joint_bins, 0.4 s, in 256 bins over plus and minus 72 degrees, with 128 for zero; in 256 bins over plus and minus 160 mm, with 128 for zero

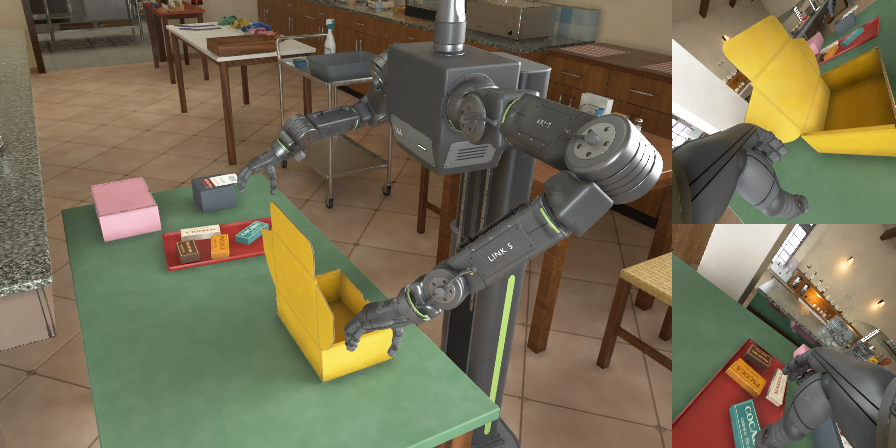R joints -30 53 10 131 20 -55 43, 402 -350 162, 18 -2 -98, 98 -13 18, 71, tips 12 -2 104, 17 81 105, 3 81 105, -11 81 102, -23 82 89. L joints 1 99 -50 122 52 1 16, 350 339 143, 11 -8 -99, -79 60 -14, 52, tips 13 -7 105, 18 -72 105, 3 -72 105, -11 -72 102, -23 -75 92. Torso joints 813. Base. Camera 677 1067 796, -30 -84 -46, -94 34 0

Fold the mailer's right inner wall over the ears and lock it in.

128 128 128 128 128 128 128 224 128 128 128 128 128 128 128 128 128 128 128 128 128 128 128 128 128 128 128 128 128 128 166 128 128 128 128 128 128 128 128 128 128 128 128 128 128 128 128 133 124 126
